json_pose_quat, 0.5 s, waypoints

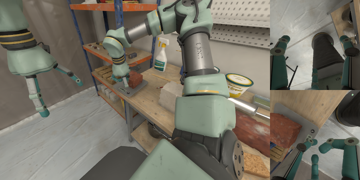R 458 -348 106, 1 -17 -99, -6 98 -17, 10, tips 0 0 147, 17 10 108, -17 9 108. L 451 -45 231, 0 0 -100, 0 -100 0, 142, tips 0 82 147, 71 -41 147, -71 -41 147. Camera 87 -62 453, 54 -54 -64, -70 -71 0
{"right": {"position": [0.458, -0.348, 0.106], "rotation": [0.001, -0.031, 0.996, -0.084], "gripper": 0.010, "thumb": [0.000, 0.000, 0.147], "index": [0.017, 0.010, 0.108], "middle": [-0.017, 0.009, 0.108]}, "left": {"position": [0.451, -0.045, 0.231], "rotation": [0.001, -1.000, 0.000, 0.001], "gripper": 0.142, "thumb": [0.000, 0.082, 0.147], "index": [0.071, -0.041, 0.147], "middle": [-0.071, -0.041, 0.147]}}

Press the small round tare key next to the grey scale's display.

{"right": {"position": [0.459, -0.347, 0.098], "rotation": [0.003, -0.032, 0.996, -0.085], "index": [0.017, 0.010, 0.109], "middle": [-0.017, 0.009, 0.109]}, "left": {"position": [0.451, -0.044, 0.232]}}
